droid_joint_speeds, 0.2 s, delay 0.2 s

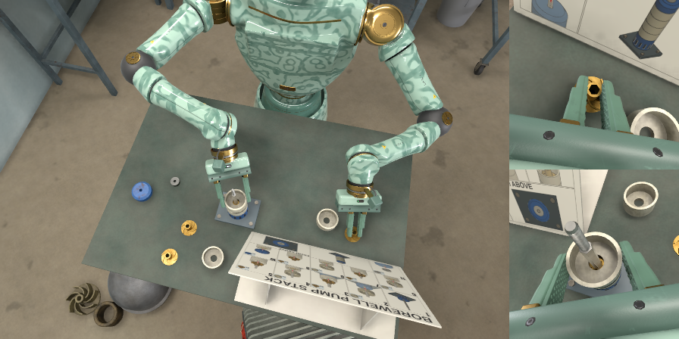R joints 104 31 -90 102 -146 69 37, 652 -51 923, 65 32 -70, 44 -90 0, 59. L joints 62 46 -50 109 54 -97 -90, 645 286 844, 70 15 -70, 21 -98 0, 16. Torso joints 198. Base. Camera 926 101 1821, -38 -12 -92, -24 97 -3

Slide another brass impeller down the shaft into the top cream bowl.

[-0.03, -0.01, -0.01, 0.00, -0.03, -0.01, 0.02, 0.55, 0.00, 0.00, 0.00, 0.00, 0.00, 0.00, 0.00, 0.93, 0.000, 0.000, 0.000, 0.00]
